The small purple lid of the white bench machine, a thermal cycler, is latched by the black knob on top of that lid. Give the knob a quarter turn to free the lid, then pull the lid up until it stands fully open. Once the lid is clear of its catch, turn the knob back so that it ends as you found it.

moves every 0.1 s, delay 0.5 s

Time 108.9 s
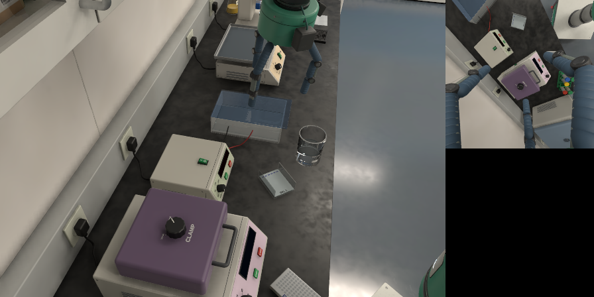C545 R525618413492599510599509489128e652527364

hold
R499501500
R498505499500501501500
R494514497500504502500
R490524494499507504500
R484535490499509505500
R480540487498510506500
R476543485498511506500
R474543485497511506491
R472542483497511505500
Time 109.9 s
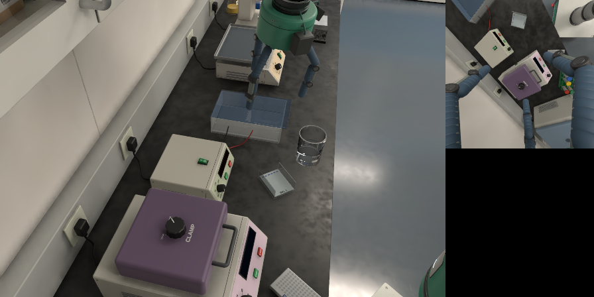C545 R524621412491599511599511487128e651528365

R471540482496511504476
R469540481496511502500
R468539481496511501466
R467537480496511500500
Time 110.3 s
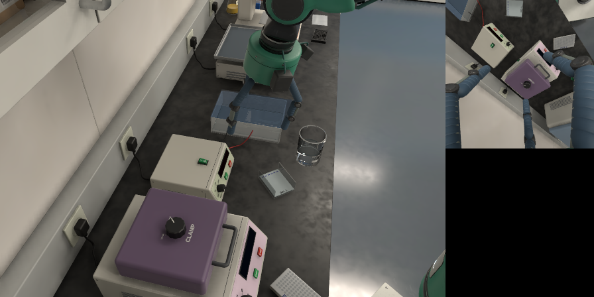C545 R516638407485598510594517471128e645530365

R468535479495511499483
R467534480495511497500
R466532479496512496500
R466530478496513495500
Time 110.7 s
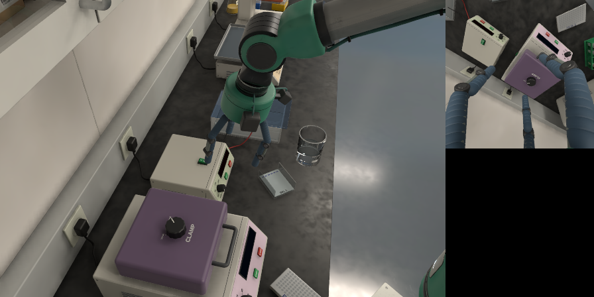C545 R503656399482598508587519455103e631535366

R467528479496513495500
R470523482497512495500
R475518485498510496497
R484512489498507497500
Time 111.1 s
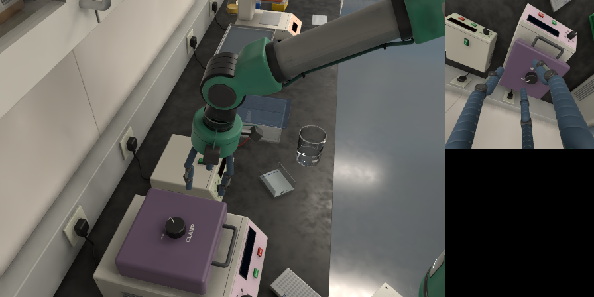C545 R489672390487599505578513439075e613545367

R492505494499504499500
R497501498
hold
hold
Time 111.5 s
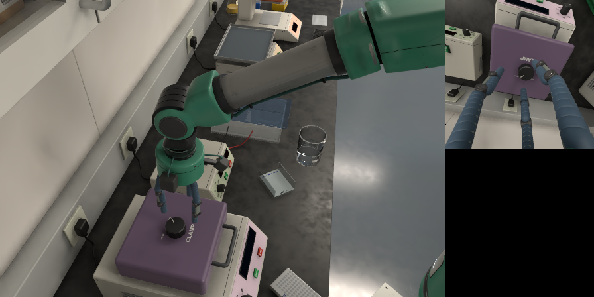C545 R475684381497600502565503424075e593558366

hold
hold
R500500500
hold
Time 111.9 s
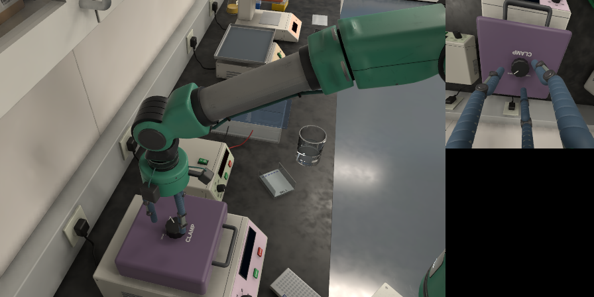C545 R470688378500600500560500420072e587563365

hold
hold
R501502500
R501506500
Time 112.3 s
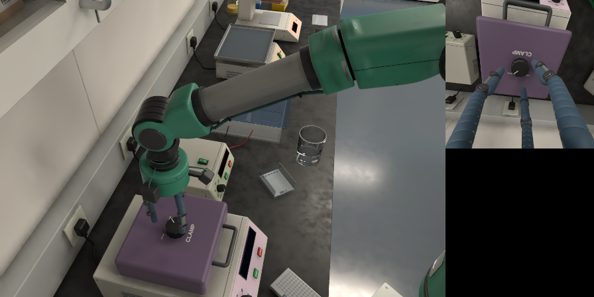C545 R470688378500600500560501420072e587563365

R502513500
R502518500
R502519500
R501516500500500500460
R501510500500500500460
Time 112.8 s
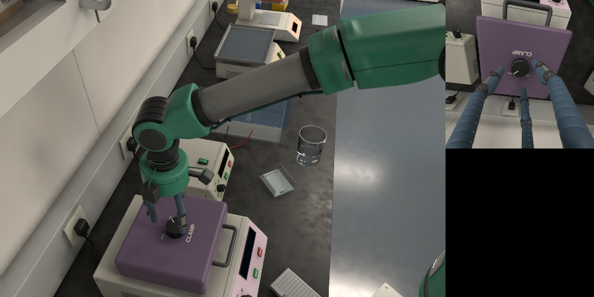C545 R470688378500600500560501420072e587563365

R500505500500500500460
hold
R500500500500500500460
R500500500500500500490
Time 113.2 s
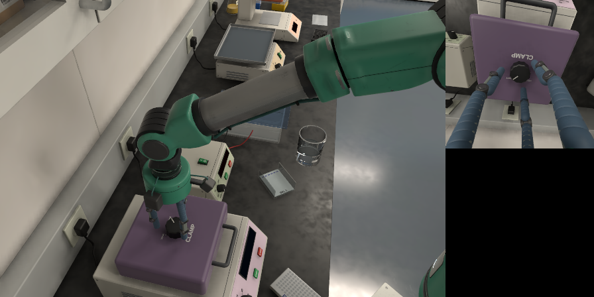C545 R470695378500600500560500420072e585565365

R500500500500500500490
R500500500500500500490
hold
hold
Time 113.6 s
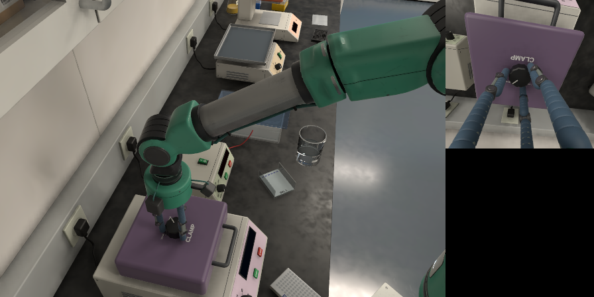C545 R471698378500600500560500420050e584566365

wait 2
R500500500500496500500
R500500500500489500500
R500500500500475500500
R500500500500462500500
R500500500500454500500
R500500500500451500500
R500500500500449500500
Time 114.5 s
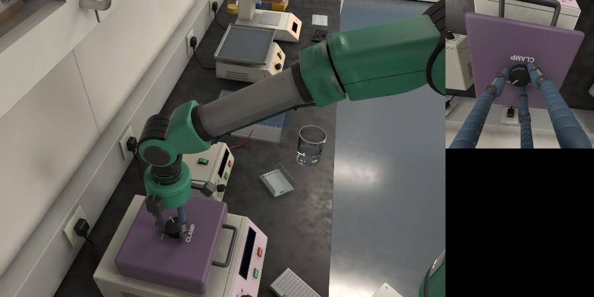C545 R471698378500600500561500421050e584566365

R500500500500449500500
R500500500500452500500
R500500500500457500500
R500500500500470500500
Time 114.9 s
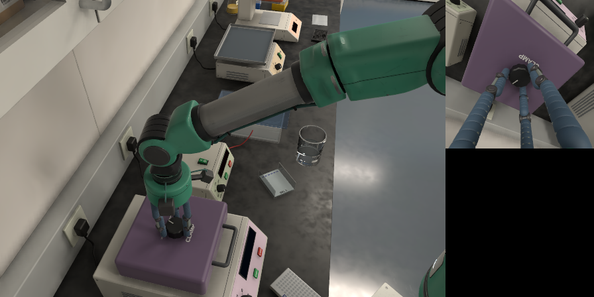C545 R471698378500600500592500461050e584566365

R501500500500483500500
R501500500500492501500
hold
hold
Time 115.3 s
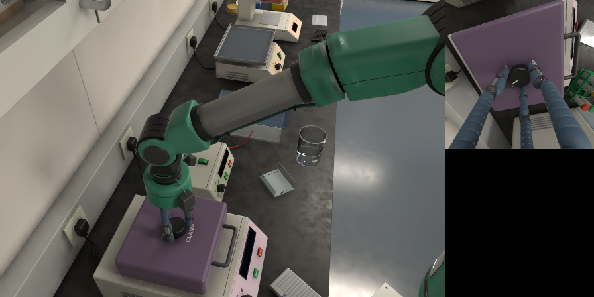C545 R471698378500600500594500533050e584566365

R499498501500499499500
R498495501499499497500
R494488502498500492500
R489482503497500488500
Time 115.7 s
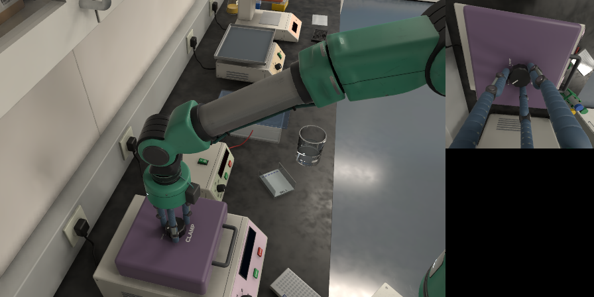C545 R471698378500600500580500560050e584566365

R486479504497500487500
R486481504498500488500
R489484503498500492500
R492488502499501495500
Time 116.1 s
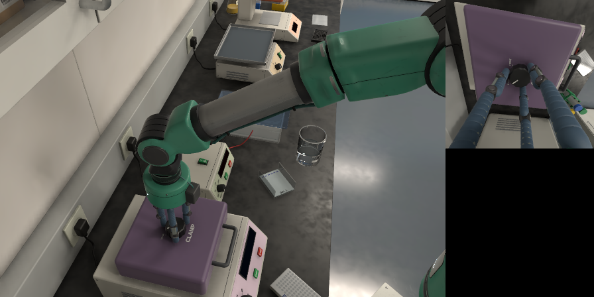C545 R471698378501600500580500560050e583567366

R494490502501505498500
R495492502503511499500
R496492501506525498500
R496492501510538498500
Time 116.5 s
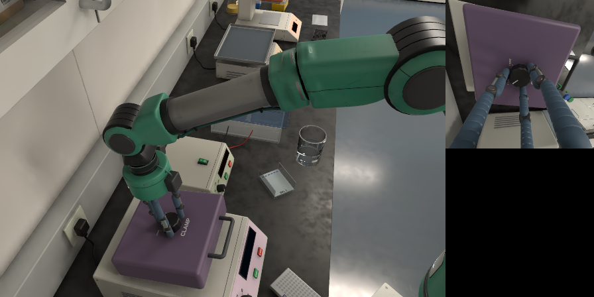C545 R467693378519598495578488561050e572578368

R496492501512546497500
R496492501513550496500
R496492501514551496500
R496493501514551495500
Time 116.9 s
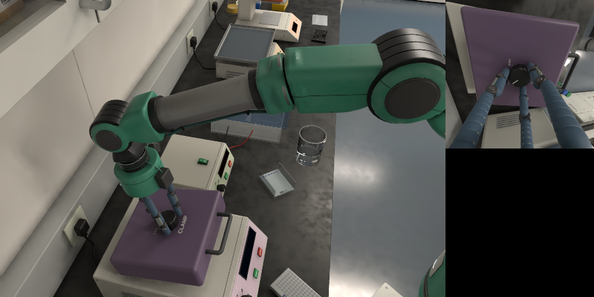C545 R466692379523597494581484556050e569581369

R496493501514549495500
R496493501512543496500
R496493501509530497500
R496493501506518498500
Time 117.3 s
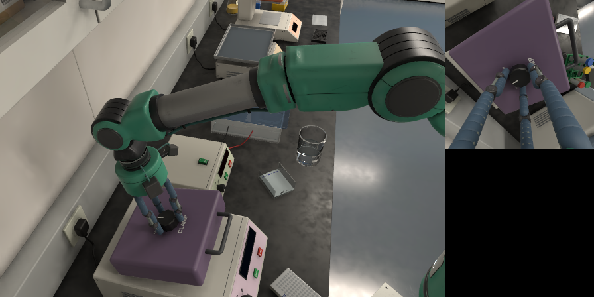C545 R466692379523597492597477494050e570581369

R496493501503509498500
hold
hold
R496494501501504499517
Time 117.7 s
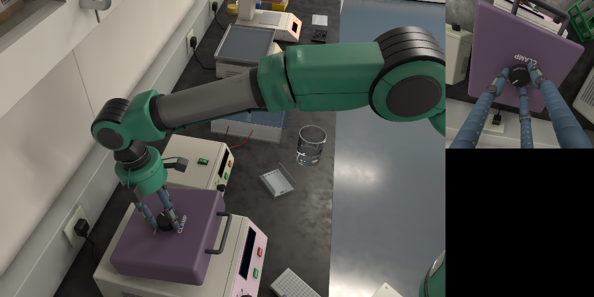C545 R466692379522597493568479430050e570581369

hold
hold
hold
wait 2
R500496499501501500500
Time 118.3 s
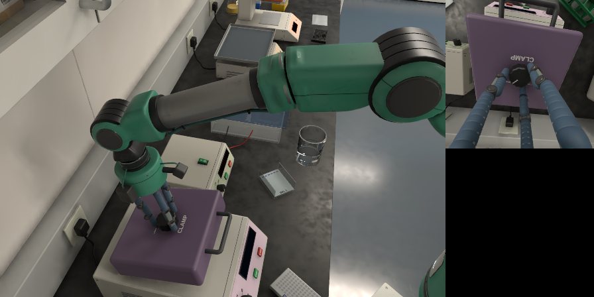C545 R466692379523597494558481421050e569581369

R500491500501501502500
R503485499501502506500
R509481498502503512500
R516481497504504516500
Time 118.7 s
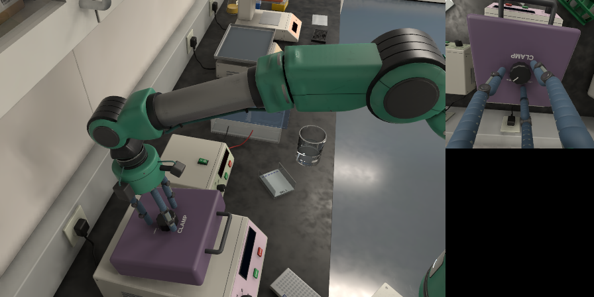C545 R465690379523597494556482419067e569581369

R523484495504504517500
R527489494503504517481
R529492494503504517500
R531494494503504517500
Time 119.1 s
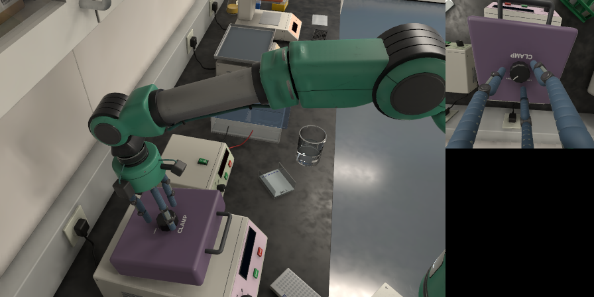C545 R465687379519598495555485418067e572577368

R532497493502504517500
R532499493500504517500
R532500493500504517500
R531502494500504517500
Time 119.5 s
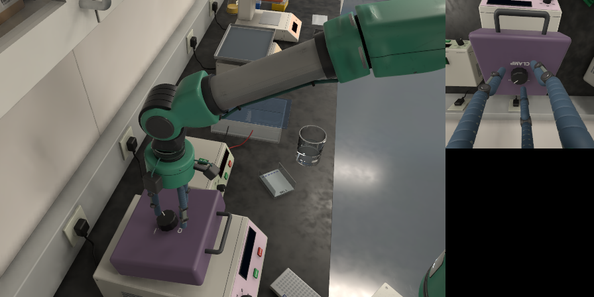C545 R474681377494600499551503414067e595556365

R530504493500504518500
R527507493499504518500
R524510494499503517500
R519514496499503518500
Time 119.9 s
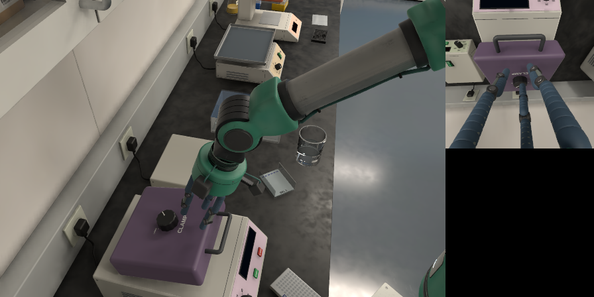C545 R488680374467595503543518411048e620542361

R513518496498503518500
R504521497499502515500
R493521499499501509500
R490517501500501504460
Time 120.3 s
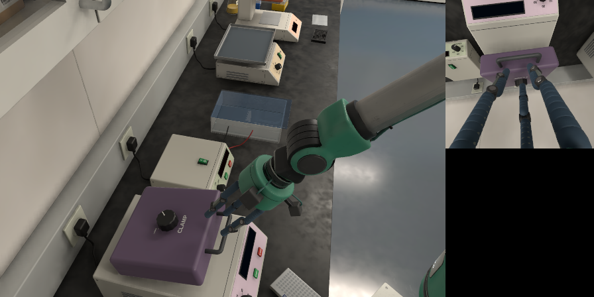C545 R501682371443582505531527409048e639538359

R492511501500500501460
R495504500500500500460
hold
R500500500
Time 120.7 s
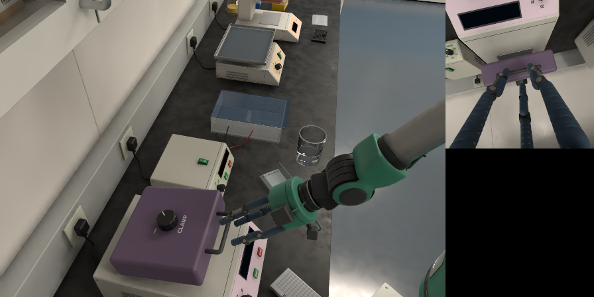C545 R507689370425565506520532407048e642541358

R501499500500500500462
hold
hold
hold
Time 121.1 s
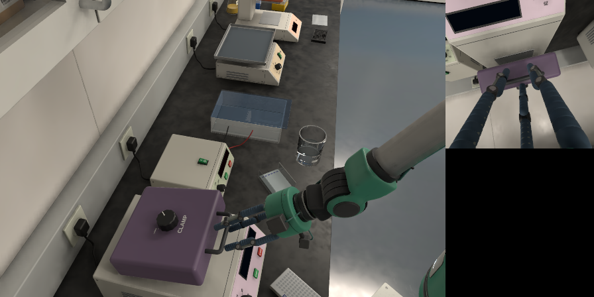C545 R503694370422563507518532407048e635544359

hold
hold
R500497500
R498492501
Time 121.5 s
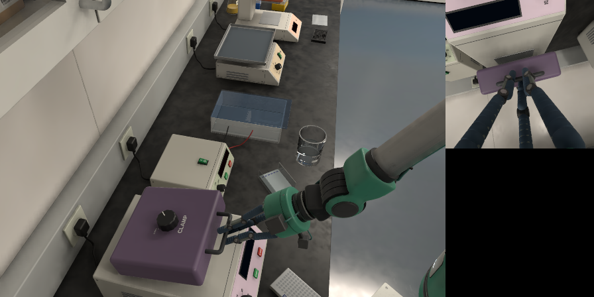C545 R503695370423563507518532407018e635545359

R492479502
R484465504500500500500
R476456506500501500500
R470453508
R465454509500501501500
R462457510
R458460511
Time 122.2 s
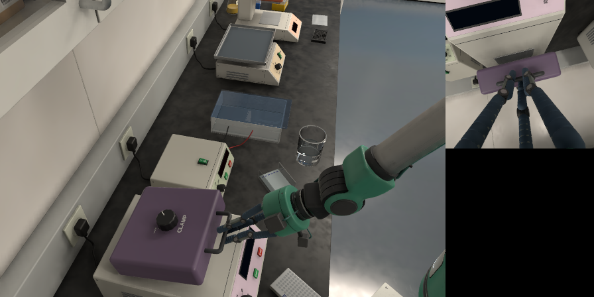C545 R502692370424564507519532407018e637543359

R457464511500500502500e487503503
R455469511500501501500
R452472512501501501500
R449476513
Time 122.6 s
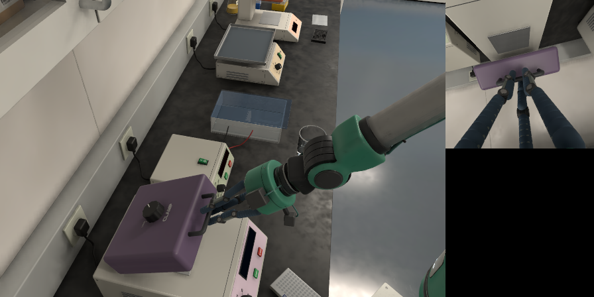C545 R492675372426567507519531407018e640539359

R449480513500500502500
R448485513500500501500
R446488513
R448493513501501502500
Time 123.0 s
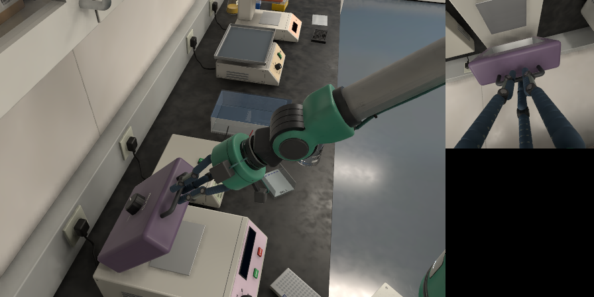C545 R475661377427568508519531407018e634540360

R452497512501500502500
R460499510501500502500
R469500508
R481500505501500502500
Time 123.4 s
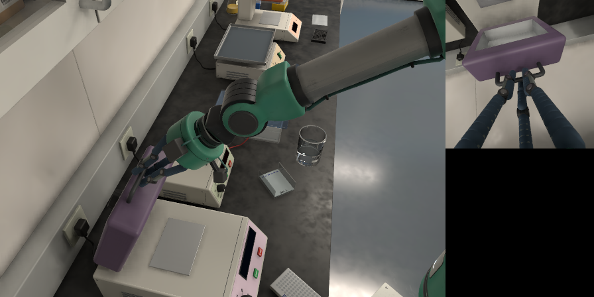C545 R454653382429570508519530407018e620544362

R489499503
hold
hold
hold
